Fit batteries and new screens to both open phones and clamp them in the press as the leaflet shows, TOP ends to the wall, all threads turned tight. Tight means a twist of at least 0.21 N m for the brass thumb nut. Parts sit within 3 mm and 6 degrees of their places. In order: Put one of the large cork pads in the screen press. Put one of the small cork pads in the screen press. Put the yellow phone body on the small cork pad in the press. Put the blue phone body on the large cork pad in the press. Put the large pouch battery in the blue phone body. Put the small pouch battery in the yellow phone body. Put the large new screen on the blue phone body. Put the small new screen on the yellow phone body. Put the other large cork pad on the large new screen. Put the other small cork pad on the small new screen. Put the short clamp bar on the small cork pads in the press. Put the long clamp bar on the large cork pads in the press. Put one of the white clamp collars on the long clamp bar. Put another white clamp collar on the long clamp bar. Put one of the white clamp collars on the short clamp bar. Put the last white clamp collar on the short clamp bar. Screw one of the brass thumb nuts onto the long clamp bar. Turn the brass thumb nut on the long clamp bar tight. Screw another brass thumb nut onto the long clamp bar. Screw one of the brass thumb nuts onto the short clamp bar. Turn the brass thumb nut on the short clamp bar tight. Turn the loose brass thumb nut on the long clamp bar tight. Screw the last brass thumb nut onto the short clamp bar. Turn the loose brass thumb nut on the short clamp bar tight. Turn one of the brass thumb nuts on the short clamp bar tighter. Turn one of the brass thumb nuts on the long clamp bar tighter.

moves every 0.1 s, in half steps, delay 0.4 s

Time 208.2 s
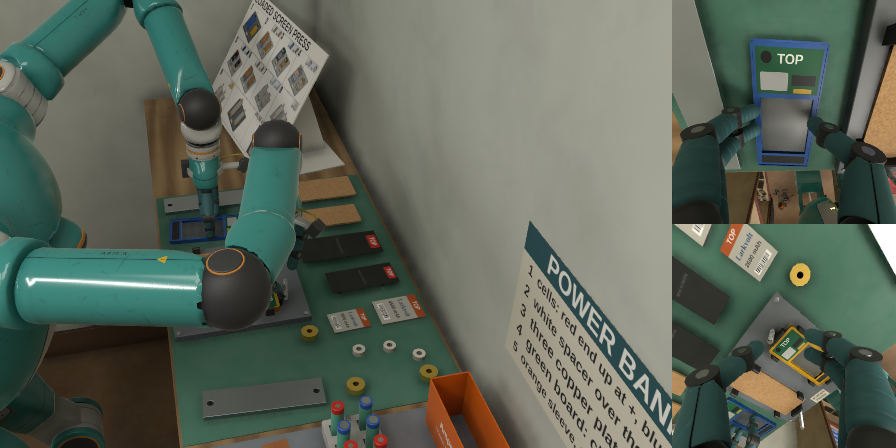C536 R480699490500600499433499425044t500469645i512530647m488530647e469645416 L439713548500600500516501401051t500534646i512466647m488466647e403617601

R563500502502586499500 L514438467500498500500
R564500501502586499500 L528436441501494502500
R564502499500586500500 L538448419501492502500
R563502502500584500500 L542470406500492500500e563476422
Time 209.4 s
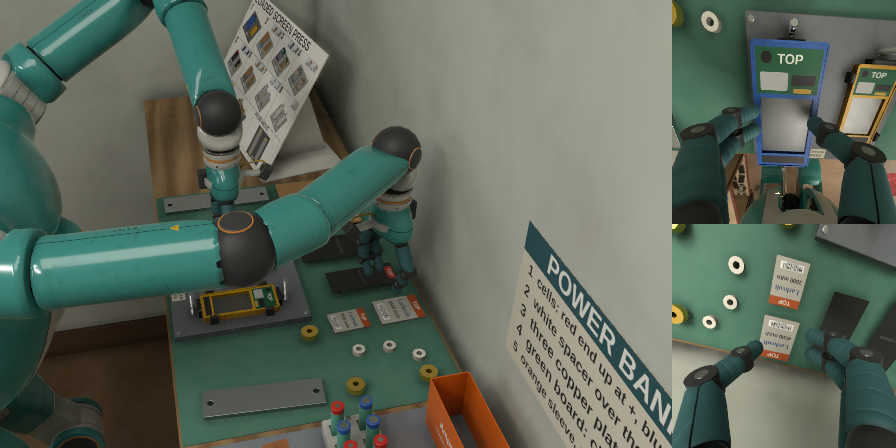C536 R522702491499600500454500589045t500468645i512531647m488530647e469646438 L453702518500600500525500403051t500534646i512466647m488466647e421610577

hold
R500500500
hold
hold
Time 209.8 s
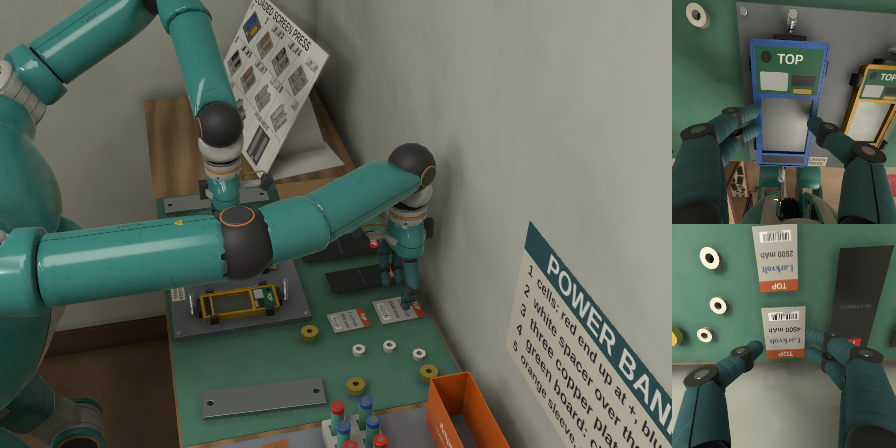C536 R525708491499600500471500596045t500468645i512531647m488530647e468650443 L452705518500600500525500403051t500534646i512466647m488466647e422611577

L501504502496500500500
L501506502494502501500
L500506500
L500504500498500501500
L501504502
L502502504
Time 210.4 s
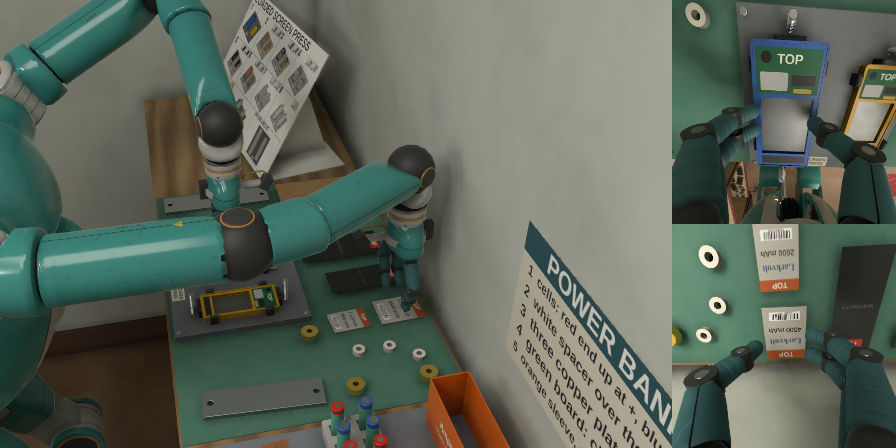C536 R525708491499600500470500595045t500468645i512531647m488530647e468650443 L452705518500600498525498403051t500534646i512466647m488466647e422612578

L501502502502500499500
L500504500505500497500
L502506499506500499500
L501504497504500500500
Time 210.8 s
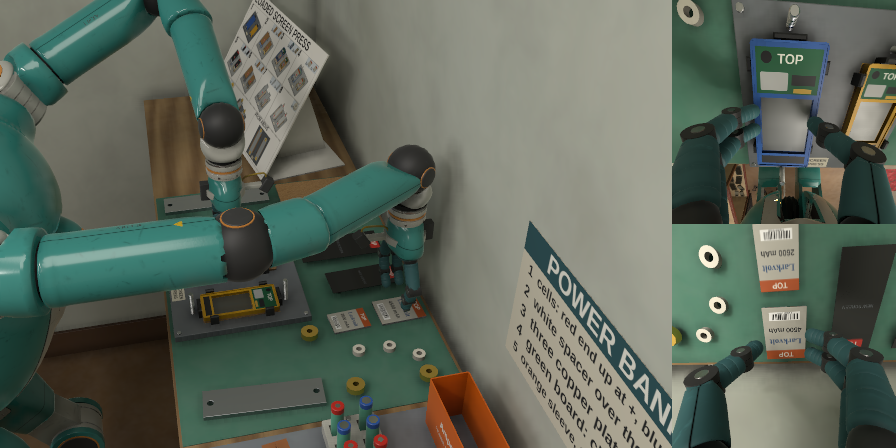C536 R525708491499600500470500595045t500468645i512531647m488530647e468650443 L453706519499600497524497403051t500534646i512466647m488466647e422613579

hold
L500500500
hold
hold
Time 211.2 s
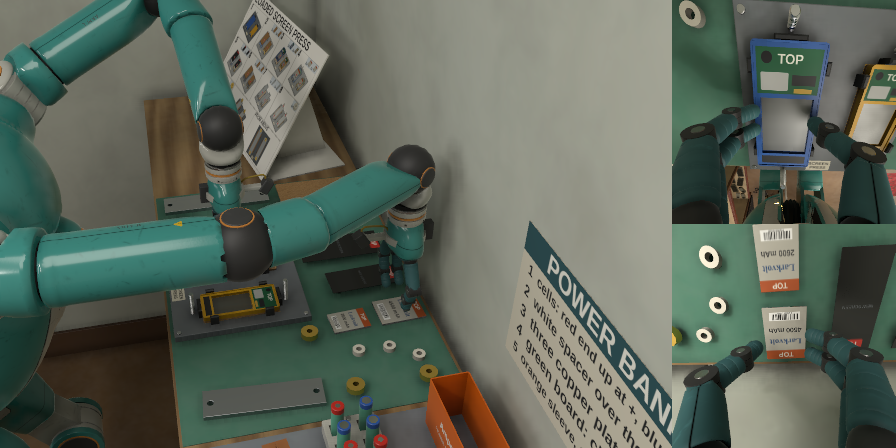C536 R525708491499600500470500595045t500468645i512531647m488530647e468650443 L453707518499600500524500403051t500534646i512466647m488466647e423613576

R501508502 L500506500t500489498i500508499m500508499
R502518504500502500500 L500510500t500490498
R502528504 L500508500t500493499i500505499m500505499
R502528504 L500504500t500500499i500500499m500500499
R501524502 L500500500t500504500i500496500m500496500
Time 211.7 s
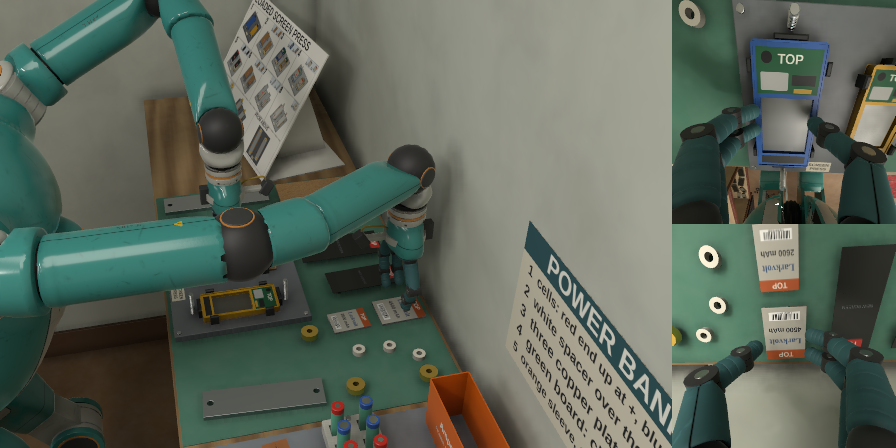C536 R525709491500600500470500595045t500468645i512531647m488530647e468650443 L452708518500600500524500403051t500534646i512466647m488466647e424613576

R500516500t500504500i500495500m500496500 L500494500t500505500
Rt500505500m500495500 L500484500m500496500
R500502500t500505500i500495500m500495500 L506474504
Rt500505500i500499500m500501500 L523464516500502500500
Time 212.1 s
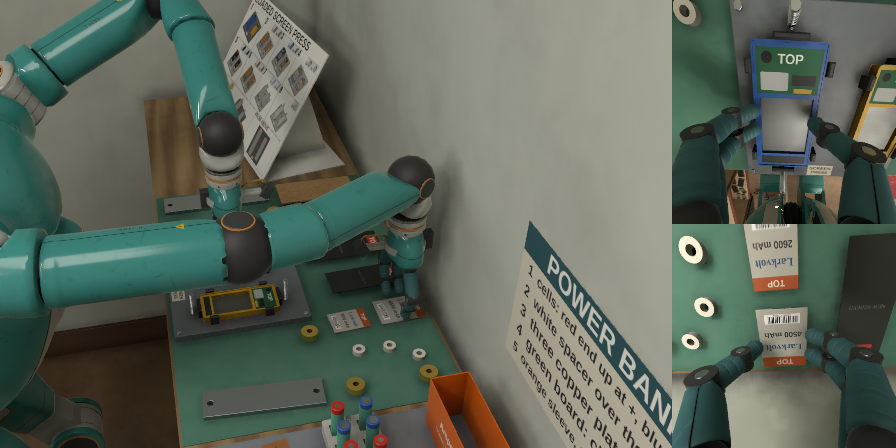C536 R526715492499600500471500596045t500468645i512531647m488530647e468653445 L453709518500600500524500403052t500535645i512466646m488466646e424614576

Rt500502500i500498500m500499500 L542456529t500499500m500501500e484488514
Rt500505499i500495499m500496499 L565464545500504500500t500496500i500503500m500503500e490500516
Rt500505498m500495499 L582480559500506500500t500498500i500502500e500518515
L590494566500508500500t500497500i500503500e508528512
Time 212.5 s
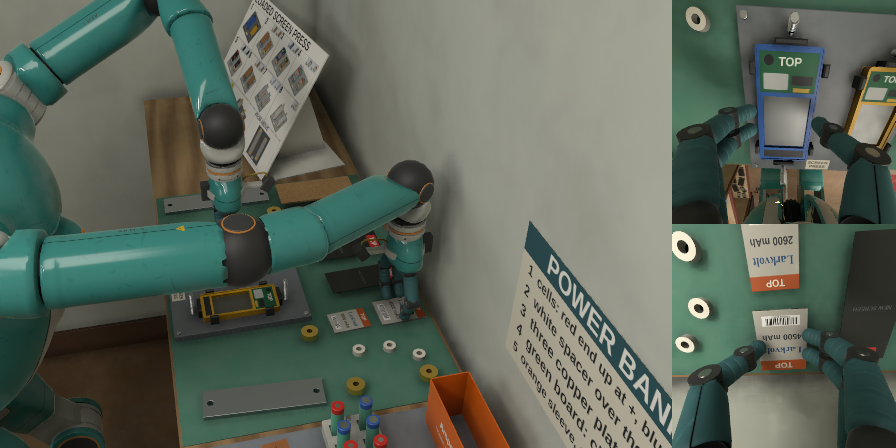C536 R526715492500600500471500596039t500472646i512527647m488528647e468653445 L455704520500600500523500403060t500539645i512463647m488462646e422612578

R500498500 L589498565499508498500t500499500i500501500e511528506
R500484500 L579502556t500500501
R495468503 L566500547502504499500t500501500
R476450509 L545500535502504499500
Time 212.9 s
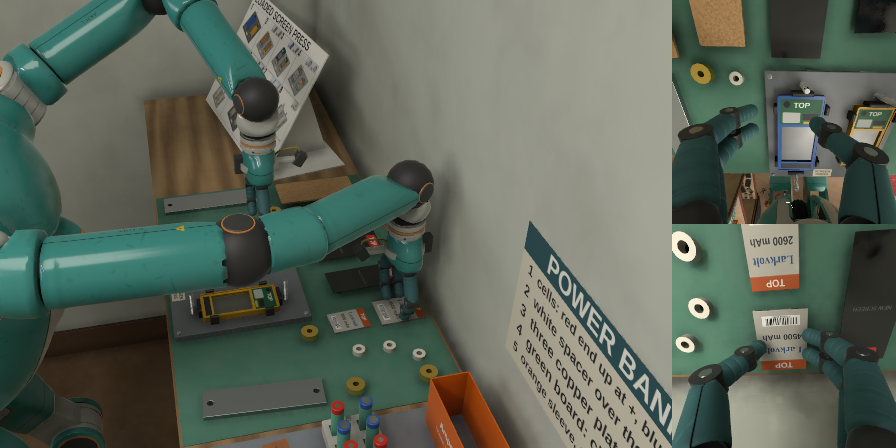C536 R526715492500600500471500596038t500472645i512527647m488527647e468653444 L471698532499600500519500402055t500537645i512464647m488464646e421615581

R454436515 L526500519
R425440524500502500500 L510500508
R402454532500502500500 L503500501
R391474535500502500500
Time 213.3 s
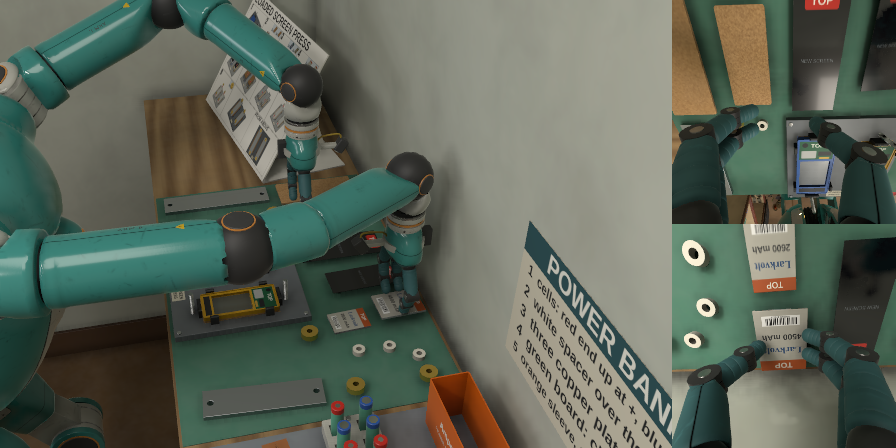C536 R523709493500600500471500596039t500472645i512527647m488527647e469650442 L486698543499600500516500401055t500537646i512465647m488465646e425620580

R387488537
R385498537499502503500 L500500500
R384500540
R384500540
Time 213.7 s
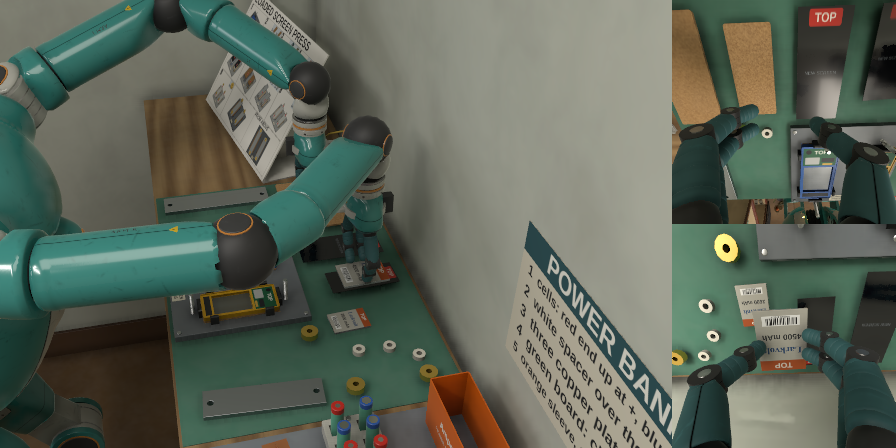C536 R503699499501600500472500596038t500472645i512527647m488527647e470644432 L487698544500600500516500401055t500537646i512465647m488465646e425621580

R391500537500502500500
R423500524e498492519
R458500515e497480512
R471502513501496502500e488426517 L500500500500502500500
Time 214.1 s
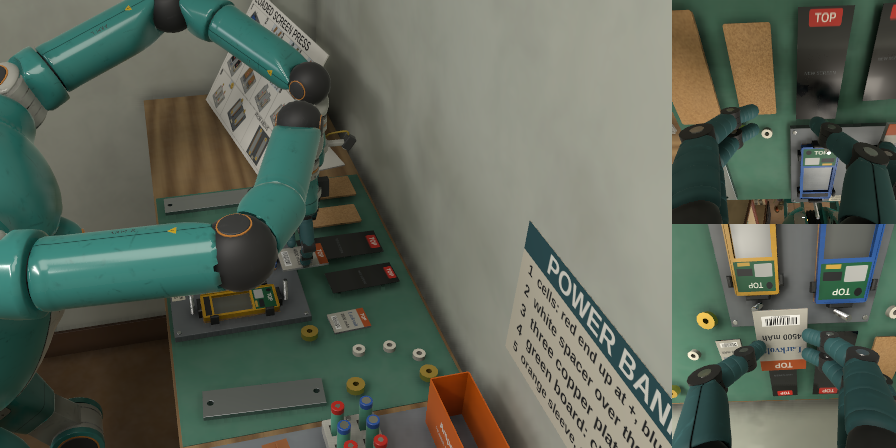C536 R478699507500600500473500596038t500472645i512527647m488527647e469644433 L487698544500600500516500401055t500537646i512465647m488465646e425621580

R476502511501498502500e473376519
R483496506501504502500e472398515 Le501496497
R483498506e482448513
R479504507e484466518
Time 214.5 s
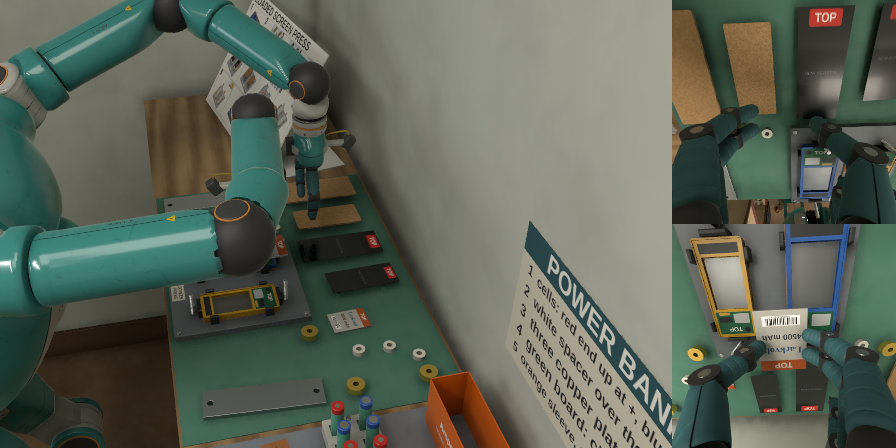C536 R465699512500600500472501596038t500472645i512527647m488527647e468636437 L487698544500600500515500401055t500537646i512465647m488465646e425621580

R479498507e478454519
R477498508e476454520
R476500509e476460524
R460516514e464452541
